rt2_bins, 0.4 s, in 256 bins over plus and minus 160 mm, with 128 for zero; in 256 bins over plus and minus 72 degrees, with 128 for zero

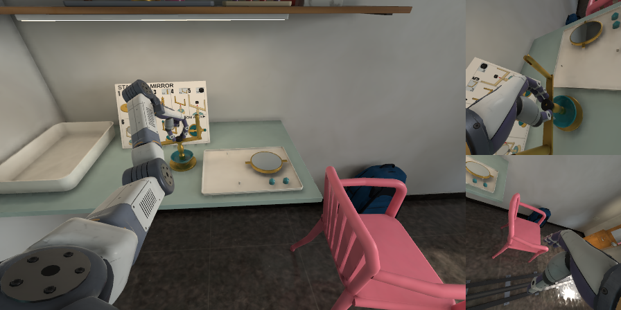R 419 -269 304, 0 0 -100, 99 17 0, 96, tips 15 -12 123, 21 106 124, 4 106 125, -13 107 122, -28 104 102. L 571 649 137, 0 0 -100, -98 20 0, 25, tips 15 -26 125, 24 -66 125, 6 -65 126, -10 -42 56, -22 -42 51. Base. Head 36 36. Camera 121 51 568, 65 47 -59, 59 -81 0

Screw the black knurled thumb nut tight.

0 128 128 128 128 128 128 0 128 128 128 128 128 128 128 128 128 128 128 128 128 128 128 129 128 128 128 128 202 179 128 128 128 128 128 128 128 127 128 128 129 131 128 129 130 128 128 128 128 128
